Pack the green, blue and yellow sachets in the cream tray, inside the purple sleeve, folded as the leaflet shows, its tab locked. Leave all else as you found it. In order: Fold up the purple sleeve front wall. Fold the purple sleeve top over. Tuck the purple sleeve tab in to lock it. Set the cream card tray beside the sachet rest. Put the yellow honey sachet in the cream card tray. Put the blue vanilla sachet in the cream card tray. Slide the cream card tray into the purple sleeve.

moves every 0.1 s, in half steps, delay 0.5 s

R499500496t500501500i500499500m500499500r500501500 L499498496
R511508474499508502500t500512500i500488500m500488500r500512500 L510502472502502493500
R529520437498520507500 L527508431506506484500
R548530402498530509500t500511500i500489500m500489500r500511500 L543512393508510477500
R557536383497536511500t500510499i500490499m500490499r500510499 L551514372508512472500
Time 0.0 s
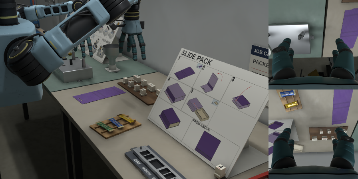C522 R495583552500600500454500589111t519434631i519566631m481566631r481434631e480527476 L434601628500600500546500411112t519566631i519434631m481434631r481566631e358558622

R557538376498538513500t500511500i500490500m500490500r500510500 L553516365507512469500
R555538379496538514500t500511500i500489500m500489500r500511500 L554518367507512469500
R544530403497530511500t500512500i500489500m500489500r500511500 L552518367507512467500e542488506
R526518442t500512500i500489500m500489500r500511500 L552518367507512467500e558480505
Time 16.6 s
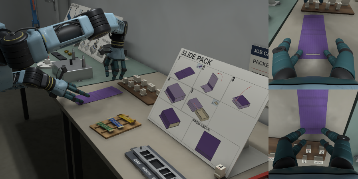C522 R474621593487599491443500582039t519472631i519528631m481528631r481472631e463550526 L436633566570553549557500418112t519566631i519434631m481461632r481539631e332621575

R512562505
R507558504
R502548501
R500534500502500499500
R499522498 L503516503
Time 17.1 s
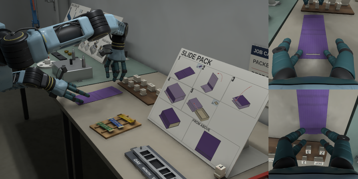C522 R475625593488599491443500582039t519472631i519528631m481528631r481472631e463553527 L436633566570553549557500418112t519566631i519434631m481461632r481539631e332621575

R494512495
R491504492
R491492492
R494480495
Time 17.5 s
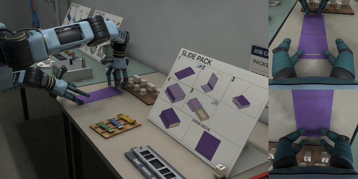C522 R476634594488599492443500582039t519472631i519528631m481528631r481472631e462557529 L436633566570553549557500418112t519566631i519434631m481461632r481539631e332621575

R493468496
R489458493m500501500
R481448487r500499501
R474444483m500502501
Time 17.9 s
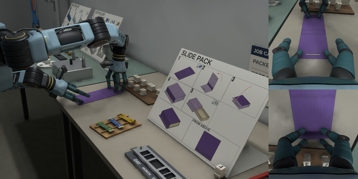C522 R475636593489599492443500582039t519472631i519528631m481528631r481472631e463557527 L436633566570553549557500418112t519566631i519434631m481461632r481539631e332621575

R468446476
R461450474
R460456470m500503501
R460464472
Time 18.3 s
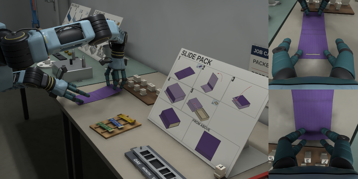C522 R474630593489599493443500582039t519472631i519528631m481528631r481472631e465553525 L436633566569553549557500418112t519566631i519434631m481461632r481539631e332621575

R478474484
R501484502
R535508525497500503500
R554530540497500505500m500498499r500499499
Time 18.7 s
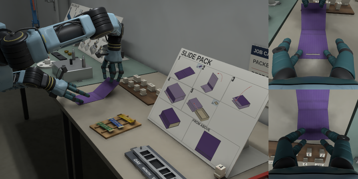C522 R469621590490599493443500582039t519472631i519528631m481528631r481472631e466546519 L436633566569553549557500418112t519566631i519434631m481461632r481539631e332621575

R548532534m500498499r500500499
R529522519
L501516504
hold
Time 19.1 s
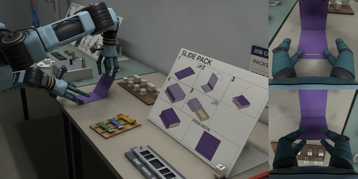C522 R467616588489599493443500582039t519472631i519528631m481530632r481472632e466545519 L436633566570553549557500418112t519566631i519434631m481461632r481539631e332621575

hold
R505532503498500501500
R508560506497500503500
R506570507495500506500
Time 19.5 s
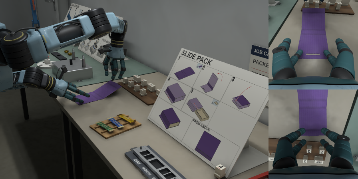C522 R474620592487599491443500582039t519472631i519528631m481528631r481471631e464550524 L436633566569553549557500418112t519566631i519434631m481461632r481539632e332621575

R503556503494500508500
R494534495
R486518489500500500500
R484512488509500487500
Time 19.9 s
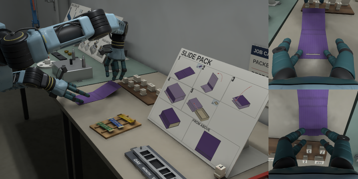C522 R474624593486599491443500582039t519472631i519528631m481528631r481471631e464552526 L436633566570553549557500418112t519566631i519434631m481461632r481539632e332621575

R486510488516500476500t500499500
R486514489520500471500i500501500r500500501e529474451
R487516491519500473500t500498500m500501500e523480458
R488518493518500476500
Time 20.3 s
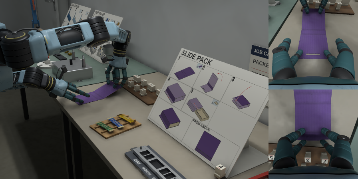C522 R474631593483598488443500582039t519472631i519528631m481528631r481471631e463557528 L436633566570553549557500418112t519566631i519434631m481461632r481539632e332621575

R490516495518500476500t500499500m500501501e513488473
R490514495516500476500t500501500r500499501e511494476
R488508493515500479500e511496476
R484504490513500481500e511498476
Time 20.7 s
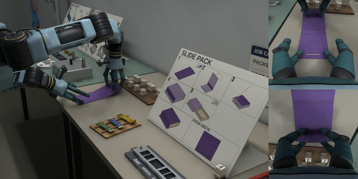C522 R473633592498600498444500583040t519471631i519528631m481528631r481472631e467552521 L436633566569553549557500418112t519566631i519434631m481461632r481539632e332621575

R481500487512500486500e510496478
R479500487e509500481
R479500485m500499499r500500498e508504485
R481502487497500505500m500499498r500501497e506510492
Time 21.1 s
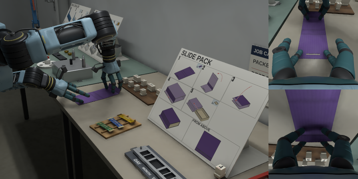C522 R472635591512599508444501583041t519471631i519528631m481529632r481472632e469551517 L436633566570553549557500418112t519566631i519434631m481461632r481539632e332621575

R481504487491500513500r500499497
R484506488484500522500r500501497
R484506490480500529500m500500499r500500499
R489506493476500532500m500501500r500501501
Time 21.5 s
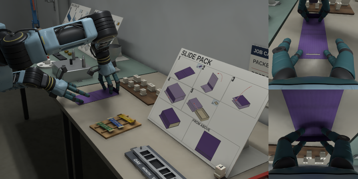C522 R469635589518597513443500582040t518472631i519529631m481529632r481471632e470550513 L436633566570553549557500418112t519566631i519434631m481461632r481539632e332621575

R494506495477500534500m500501501r500500502
R498504499482500524500m500501503r500500502
R500502500491500513500m500499503r500500502
R506494505505500494500m500498503r500499502
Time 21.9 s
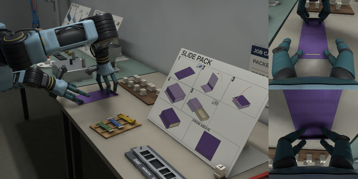C522 R466635587509599506444500583040t519472631i519529631m481528630r481472629e471552514 L436633566570553549557500418112t519566631i519434631m481461632r481539632e332621575

R513484509513498479500m500500502r500500501
R523472514516498476500m500502501
R527460519515500479500m500503499
R524440518511500486500m500504497r500500499
